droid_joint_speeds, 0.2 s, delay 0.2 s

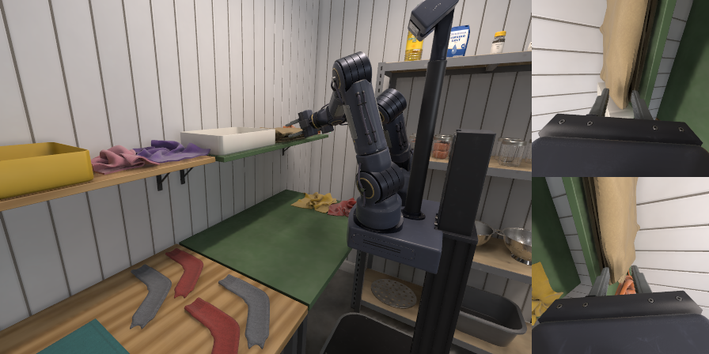R joints 96 -67 60 124 110 50 -170, 505 -191 483, 94 0 -34, 34 0 94, 40. L joints -30 20 21 112 -101 57 14, 504 3 482, 94 0 -35, -35 0 -94, 40. Torso joints 592. Base. Camera -89 1035 585, 56 -79 -27, -82 -58 1

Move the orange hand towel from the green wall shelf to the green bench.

[-0.21, 0.00, -0.22, 0.07, -0.25, 0.03, 0.12, 0.64, -0.08, -0.13, 0.07, 0.06, 0.16, 0.09, -0.07, 0.63, 0.000, 0.000, 0.000, 0.00]
